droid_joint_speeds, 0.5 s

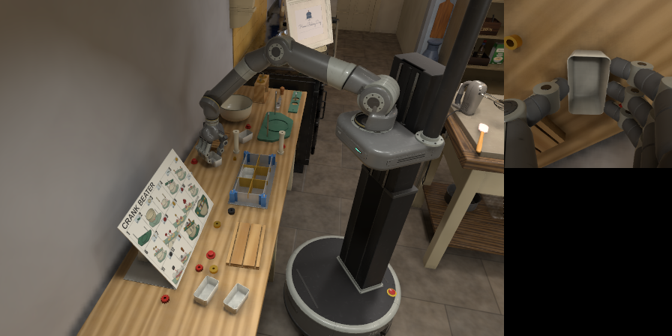R joints 50 71 12 67 -27 49 -71, 555 -460 49, 3 1 -100, 93 37 3, 44, tips 0 -35 176, 30 33 178, 0 33 178, -30 33 178. Torso joints 931. Base. Camera 847 910 1036, -27 -75 -61, -94 33 1

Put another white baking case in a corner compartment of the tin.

[0.02, -0.30, -0.03, 0.35, 0.08, -0.07, 0.22, 0.81, 0.000, 0.000, 0.000, 0.000, 0.000, 0.000, 0.000, 0.000, 0.000, 0.000, 0.000, 0.000, 0.000, 0.000, 0.000, 0.000]
